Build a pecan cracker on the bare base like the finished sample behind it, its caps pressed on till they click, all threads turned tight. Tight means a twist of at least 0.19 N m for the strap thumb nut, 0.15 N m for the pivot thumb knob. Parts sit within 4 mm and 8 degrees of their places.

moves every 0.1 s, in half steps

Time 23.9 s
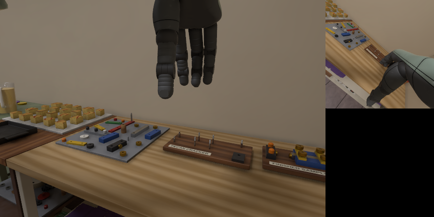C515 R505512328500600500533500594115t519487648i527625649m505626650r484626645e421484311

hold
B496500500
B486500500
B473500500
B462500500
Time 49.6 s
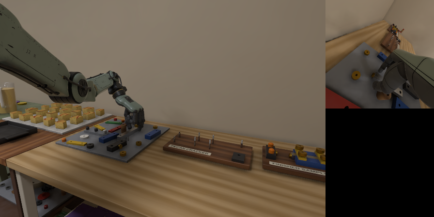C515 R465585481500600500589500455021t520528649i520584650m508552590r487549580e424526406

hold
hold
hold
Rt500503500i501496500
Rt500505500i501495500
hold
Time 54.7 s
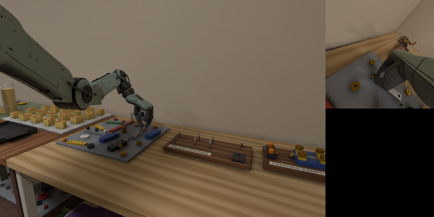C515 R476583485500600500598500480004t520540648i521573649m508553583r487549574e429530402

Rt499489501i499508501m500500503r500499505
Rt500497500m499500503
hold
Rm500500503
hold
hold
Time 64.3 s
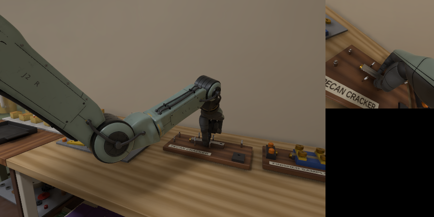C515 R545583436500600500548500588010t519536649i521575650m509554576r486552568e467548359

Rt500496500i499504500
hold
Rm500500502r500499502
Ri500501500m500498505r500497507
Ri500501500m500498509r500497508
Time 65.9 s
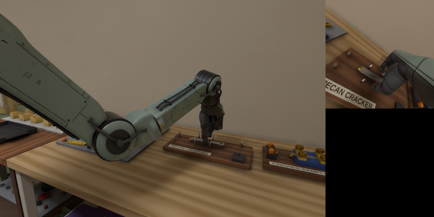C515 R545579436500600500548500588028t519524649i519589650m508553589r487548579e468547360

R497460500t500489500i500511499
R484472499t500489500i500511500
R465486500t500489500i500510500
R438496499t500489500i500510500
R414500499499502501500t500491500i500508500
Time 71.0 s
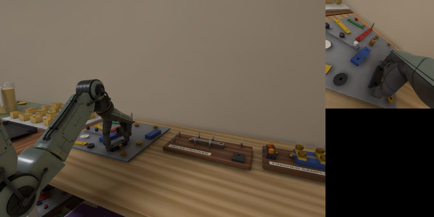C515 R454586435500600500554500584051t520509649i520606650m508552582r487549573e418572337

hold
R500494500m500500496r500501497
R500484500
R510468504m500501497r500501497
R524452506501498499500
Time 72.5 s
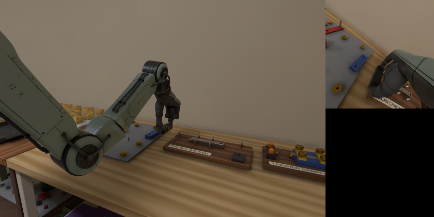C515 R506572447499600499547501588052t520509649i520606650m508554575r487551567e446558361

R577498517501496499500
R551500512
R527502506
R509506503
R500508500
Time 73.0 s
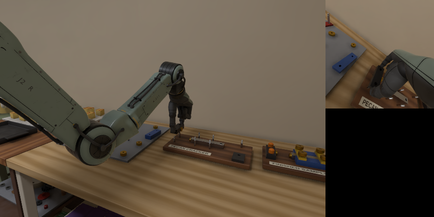C515 R516573449499600500546501589052t520509649i520606650m508554575r487551567e454553364

R497508500
R499504501501500499500
hold
hold
hold
R499500499
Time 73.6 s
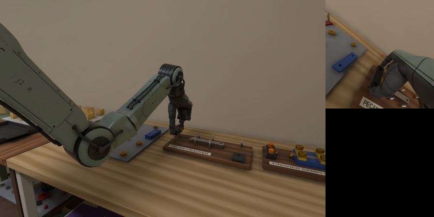C515 R516574449500600500546500589052t520509649i520606650m508554575r487551567e453554364

R500506500
R500508500
R500508500
R499504499
R499502499
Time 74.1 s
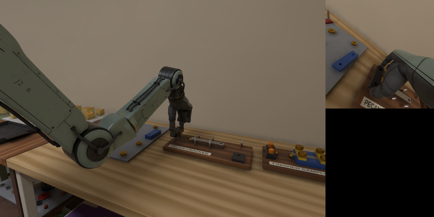C515 R516576449500600500546500589052t520509649i520606650m508554575r487551567e453555363

R500500500
hold
hold
R500506500
R499514499
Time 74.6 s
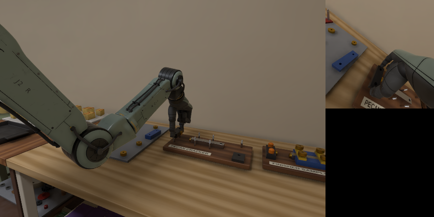C515 R516577450500600500546500589052t520509649i520606650m508554575r487551567e453555363

R499520499
R499524499
R499530499
R499532499
hold
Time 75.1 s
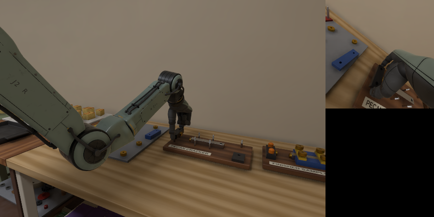C515 R516580450501600501546499589052t520509648i520605650m508554575r487551567e452556362

hold
hold
R500512497
R500504497
R499494499
R499484499
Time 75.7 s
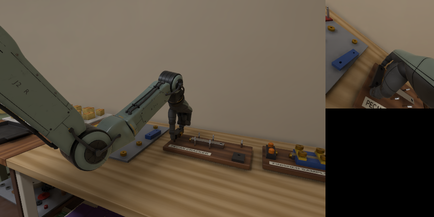C515 R516580450500600500546500589052t520508648i520605650m508554575r487551567e452556362

R499474499
R499472499
R500480500
R500486500
hold
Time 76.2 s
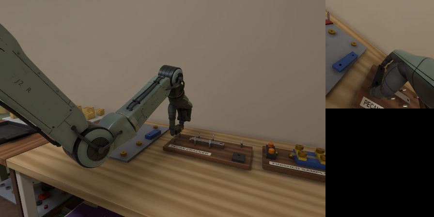C515 R516575449500600500546500589052t520508648i520605650m508554575r487551567e453554363

hold
hold
R499500499500502500500
R497504500
R497506500t503528498i501474498
R497508500
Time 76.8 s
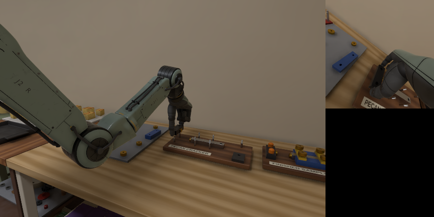C515 R515576449500600500547500588052t520508648i520605650m508554575r487551567e453555363

R499506499
R500504500
hold
hold
Rt500528497
hold
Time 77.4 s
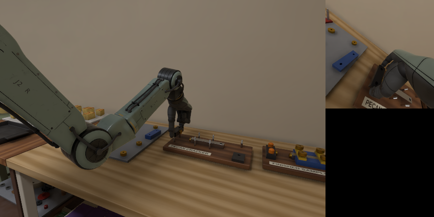C515 R515577449500600500547500588052t521508649i519605650m508554575r487551567e452555363

R499498499
R499506499
R500514500
R500520500
R499522499
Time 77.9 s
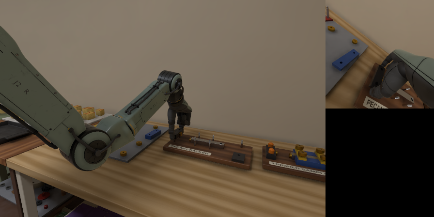C515 R515580449500600500547500588052t521508649i519605650m508554575r487551567e452556362

R499520499
R499522499
hold
hold
hold
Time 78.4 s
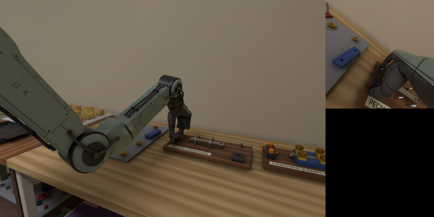C515 R515584449500600500547500588052t519509649i519605650m508554575r487551567e451557361

hold
R499500501t502520499i502480500
Rt501507500i501493500
Rt500499500i500501500
hold
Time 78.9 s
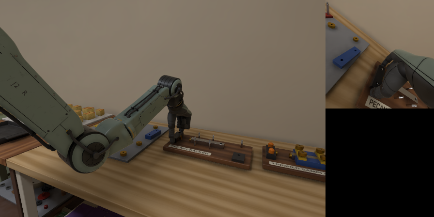C515 R515584449500600500547500589054t519507649i519607650m508554575r487551567e451557361

hold
Rt500499500i500501500
Rt500497500i500502500
Rt500492500i500506500m500499504r500499504
Rt500494500m500498508r500499506
Rt501497500i501502500m500499510r500499506
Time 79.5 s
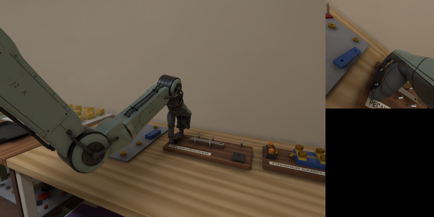C515 R515583449500600500547500588064t519500649i519613650m508553580r487550571e451557361

Rm500500507r500499506
Ri500499500m500500506r500499506
Rr500499505
Rt500501500r500499503
hold
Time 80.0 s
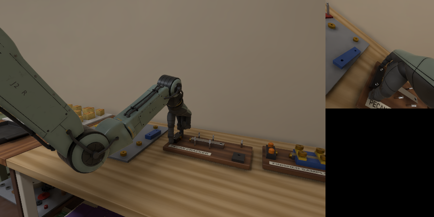C515 R515583449500600500547500588063t520500649i519612650m508552589r487549579e451557361

R500498500t500499500i500501500
R500492500t500496500i500504500
R500484500t500496500
R500474500
R499470501t500499500
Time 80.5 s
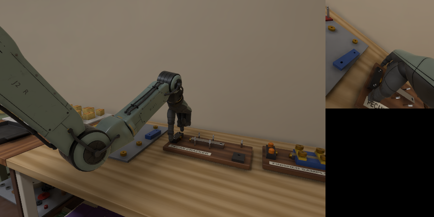C515 R515579449500600500547500588069t520496649i519616650m508552589r487548580e451556362

R489476506500502500500
R474488516
R450494533499502499500
R428498545499504499500
R416500552500506500500
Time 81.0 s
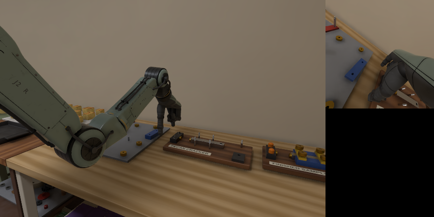C515 R502577458501600500549500587069t519496649i519616650m508552589r487548580e447556366

R416502555
R432504543500502500500
R453506530500502500500
R477512516501502501500
R493518504
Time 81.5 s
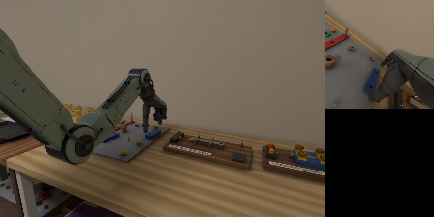C515 R489579467500600500552500586069t520496649i519616650m508552589r487548580e440556370

R497516500
R500512500
hold
hold
hold
R500506500
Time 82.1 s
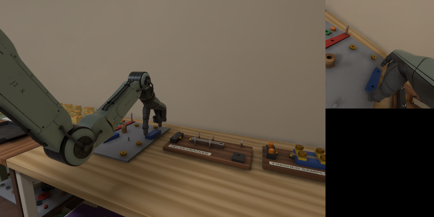C515 R489581467500600500551500586069t520496649i519616650m508552589r487548580e439557369

R500514500
R500518500
R500518500
R500516500
R500512500
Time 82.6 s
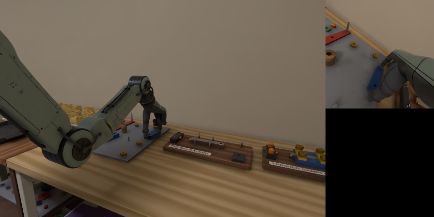C515 R489585467500600500551500586069t520496649i519616650m508552589r487548580e439558368

hold
hold
hold
Rt500504500i500496500
Rt500506500i500495500
Ri500495500
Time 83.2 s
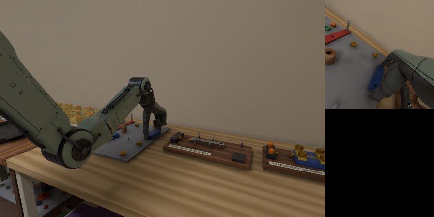C515 R489586467500600500551500586062t520501649i519611650m508552589r487548580e438558367

Rt500505500i500495500
Rt500505500i500495500
Rt499500500i500495500
Rt500507501i501493501r500500499
Rt500515501i501487501m500500497r500500497
Rt501523500i501481500m500500496r500500496
Rm500500496r500500496
